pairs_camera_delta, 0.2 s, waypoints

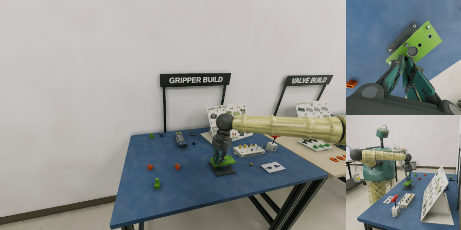R 253 248 640, 0 92 38, 67 28 -69, 9. Base. Camera 559, 0 -92 -39

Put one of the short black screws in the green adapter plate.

position x=-1 y=+1 z=+1 grip=+11 | base forward=+0 left=+0 turn_left=+0.0
